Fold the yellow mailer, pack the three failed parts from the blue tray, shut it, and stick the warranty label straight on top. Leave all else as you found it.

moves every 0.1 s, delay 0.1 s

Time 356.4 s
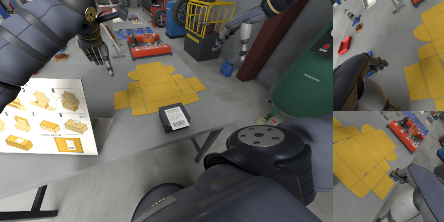C549 R556543357500600500445500584096t515488623i521606624m504606625r487607622l472604602e617521279 L439556358500600500555500416096t515512623i521394624m504394625r487393622l472396602e409537275 E466549

hold
R500498500 L500498500
R500493500e500493500 L500493500e500493500
R500486500e500486500 L500486499e500486500
R500480499e500481500 L500480499e500481500
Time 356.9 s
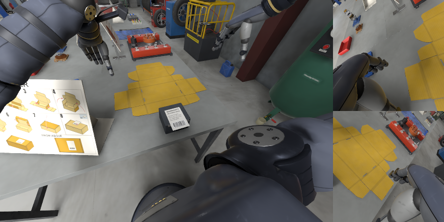C549 R556543357500600500445500584096t515488623i521606624m504606625r487607622l472604602e617522279 L439556358500600500555500416096t515512623i521394624m504394625r487393622l472396602e410538275 E466549

R500475499e500479501 L500476499e501478500
R500474500e499477501 L500474500e501476500
R500478500e500478500 L500477500e501478500
R499478500e500479500 L500478500e500479500
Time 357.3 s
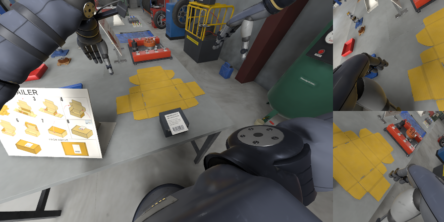C549 R556541357500600500445500584096t515488623i521606624m504606625r487607622l472604602e617522279 L439554358500600500555500416096t515512623i521394624m504394625r487393622l472396602e410538275 E466549

R499478500e500479500 L500479500e500479500
R500479499e500479500 L500479500e500479500
R500480499e500479499 L500480500e499479500
R500479500e500479500 L500479500e499479500
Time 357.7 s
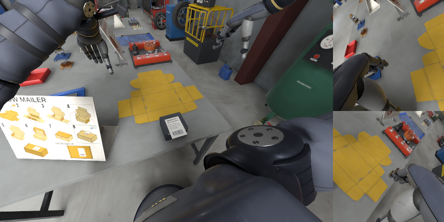C549 R556541357500600500445500584096t515488623i521606624m504606625r487607622l472604602e617522279 L439554358500600500555500416096t515512623i521394624m504394625r487393622l472396602e410538275 E466549

R500479500e500479500 L499479499e499479500
R500479500e500479500 L499479499e500479500
R500480500e500480500 L500481500e500480500
R500481500e500480500 L500481500e500481500
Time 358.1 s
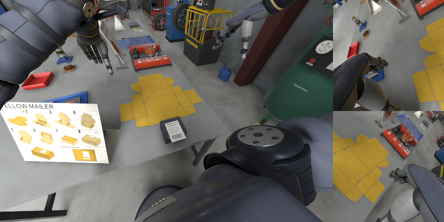C549 R556541357500600500445500584096t515488623i521606624m504606625r487607622l472604602e617521279 L439554358500600500555500416096t515512623i521394624m504394625r487393622l472396602e410538275 E466549

R500485500e501481499 L500485500e499483500
R500491499e501487499 L500491500e499489500
hold
hold
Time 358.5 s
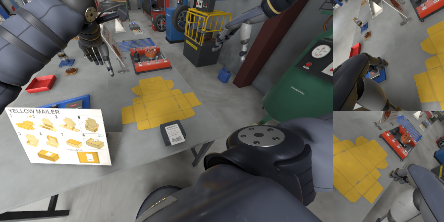C549 R556543357500600500445500584096t515488623i521606624m504606625r487607622l472604602e617521279 L439556358500600500555500416096t515512623i521394624m504394625r487393622l472396602e409538275 E466549

hold
hold
hold
E507500
E530500
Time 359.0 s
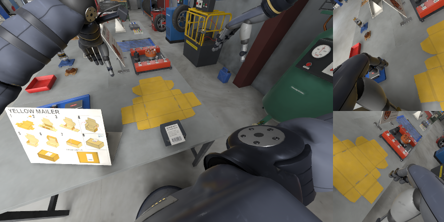C549 R556543357500600500445500584096t515488623i521606624m504606625r487607622l472604602e617521279 L439556358500600500555500416096t515512623i521394624m504394625r487393622l472396602e410538275 E466549

E562500
E592500
E606500
E600500
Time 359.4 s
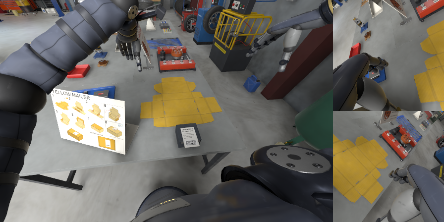C549 R588543337500600500470500595096t515488623i521606624m504606625r487607622l472604602e626521245 L476556369500600500530500405096t515512623i521394624m504394625r487393622l472396602e425538297 E482549

E574500
hold
R500500500
hold
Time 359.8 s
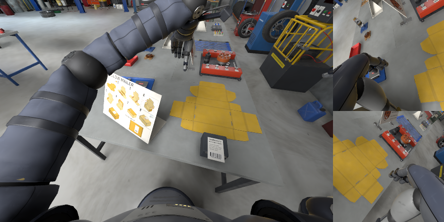C549 R616543304500600500500500600096t515488623i521606624m504606625r487607622l472604602e624521206 L519556369500600500500500400096t515512623i521394624m504394625r487393622l472396602e449538316 E499549

hold
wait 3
B500500498
B500500492
B500500483
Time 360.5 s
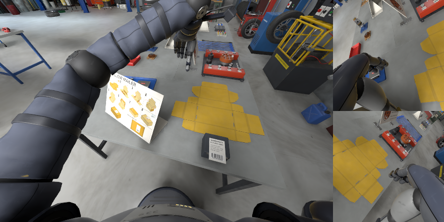C549 R617543303500600500501500600096t515488623i521606624m504606625r487607622l472604602e624521204 L520556369500600500499500400096t515512623i521394624m504394625r487393622l472396602e450538317 E500549

B500500474
B500500466
R501500499 L502500499 B500500458
B500500450
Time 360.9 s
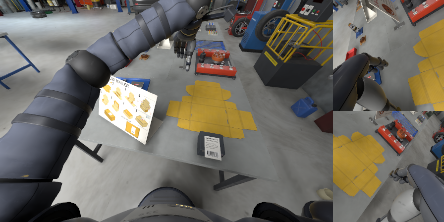C549 R617543303500600500501500600096t515488623i521606624m504606625r487607622l472604602e624521204 L520556369500600500499500400096t515512623i521394624m504394625r487393622l472396602e450538317 E500549

B500500444
R501500499 B500500438
B500500432
R500499498 L501499499 B500500427
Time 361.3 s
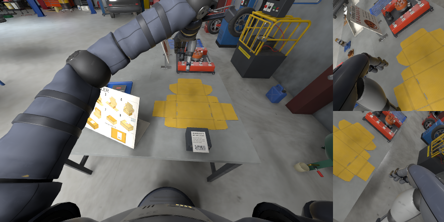C549 R617543303500600500501500600096t515488623i521606624m504606625r487607622l472604602e624521204 L521556369500600500499500400096t515512623i521394624m504394625r487393622l472396602e450538316 E500549

B500500424
R500500499 B500500421
B500500419
B500500418
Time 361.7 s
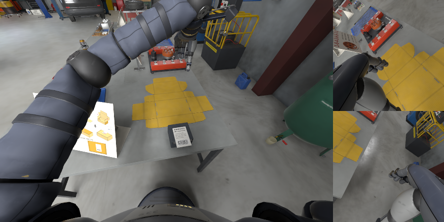C549 R617543303500600500501500600096t515488623i521606624m504606625r487607622l472604602e624521204 L521556368500600500499500400096t515512623i521394624m504394625r487393622l472396602e450538316 E500549

B500500418
B500500419
B500500420
B500500423
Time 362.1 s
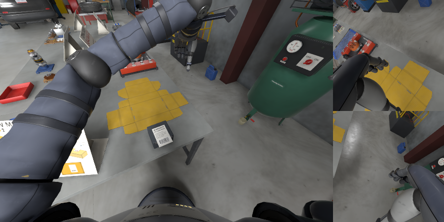C549 R617543303500600500501500600096t515488623i521606624m504606625r487607622l472604602e624521204 L521556369500600500499500400096t515512623i521394624m504394625r487393622l472396602e450537316 E500549

B500500427
L499500500 B500500432
B500500437
B500500443
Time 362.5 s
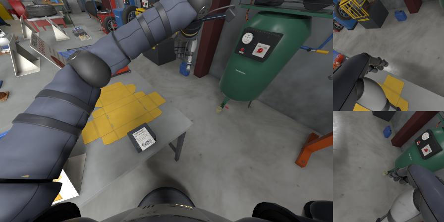C549 R617543303500600500501500600096t515488623i521606624m504606625r487607622l472604602e624521204 L521556369500600500499500400096t515512623i521394624m504394625r487393622l472396602e450537317 E500549

B500500450
L498500500 B500500458
R498499501 B500500466
B500500474
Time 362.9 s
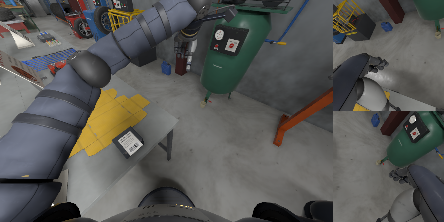C549 R617543303500600500501500600096t515488623i521606624m504606625r487607622l472604602e624521204 L521556369500600500499500400096t515512623i521394624m504394625r487393622l472396602e450538317 E500549

B500500482
R499500501 L498500500 B500500491
B502500502
B508500514
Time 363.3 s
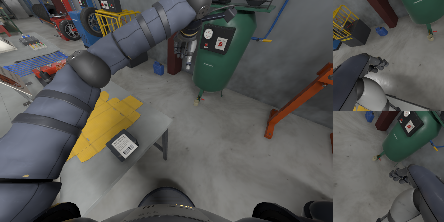C549 R617543303500600500501500600096t515488623i521606624m504606625r487607622l472604602e624521204 L520556369500600500499500400096t515512623i521394624m504394625r487393622l472396602e449538317 E500549

B517500528
R498501505 L498502504 B526501541
B533502553
L497502505 B538502561
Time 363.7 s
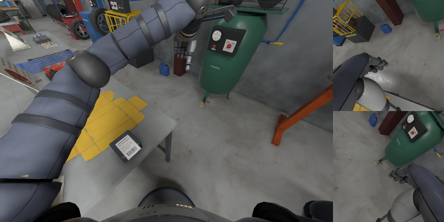C549 R617543304500600501501499600096t515488623i521606624m504606625r487607622l472604602e624521206 L520556369500600501499501400096t515512623i521394624m504394625r487393622l472396602e449538318 E500549

R497499502 B542503566
L498499499 B546503571
R498499500 B547503573
B546503573
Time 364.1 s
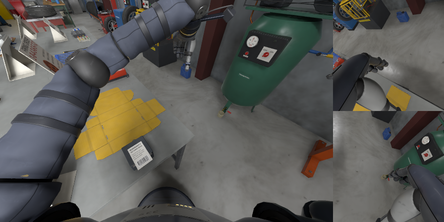C549 R617543304500600500501500600096t515488623i521606624m504606625r487607622l472604602e624521205 L520556369500600500499500400096t515512623i521394624m504394625r487393622l472396602e449538317 E500549

B545503571
B542503565
B536502557
B529502546
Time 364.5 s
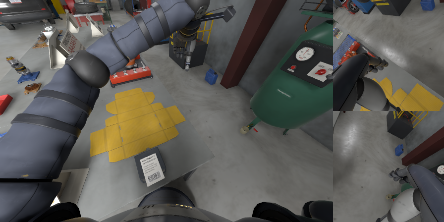C549 R617543304500600500501500600096t515488623i521606624m504606625r487607622l472604602e624521204 L520556369500600500499500400096t515512623i521394624m504394625r487393622l472396602e449538316 E500549

R501499495 B522501534
L502498496 B514501521
hold
R501499496
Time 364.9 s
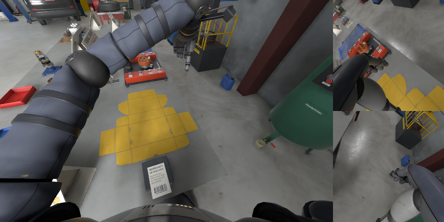C549 R617543303500600499501501600096t515488623i521606624m504606625r487607622l472604602e625521204 L520556369500600500499500400096t515512623i521394624m504394625r487393622l472396602e449538316 E500549

R501499496
hold
hold
L500501502
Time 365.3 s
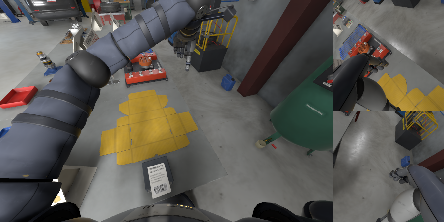C549 R617543303500600500501500600096t515488623i521606624m504606625r487607622l472604602e624521205 L520556369500600500499500400096t515512623i521394624m504394625r487393622l472396602e449538317 E500549

hold
hold
hold
hold
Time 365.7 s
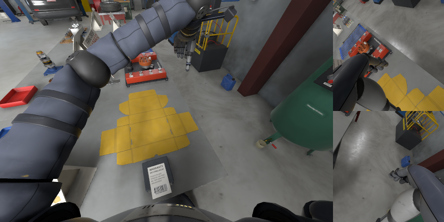C549 R617543303500600500501500600096t515488623i521606624m504606625r487607622l472604602e624521204 L520556369500600500499500400096t515512623i521394624m504394625r487393622l472396602e450538317 E500549

hold
Li499500500m500507500r500502500
Li497500500m500533494r500520501l501508504
Li495500500m501556473r501552487l503537506
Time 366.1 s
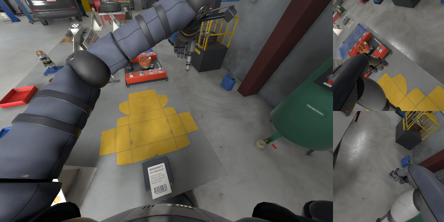C549 R617543303500600500501500600096t515488623i521606624m504606625r487607622l472604602e624521204 L520556369500600500499500400096t515512623i521394624m504395625r487394622l472396602e450538316 E500549

Li495500500m502552457r502563457l507561486
Lm502529460r502543447l506555457
Lr502515460l505527453
Lm501502491r501501486
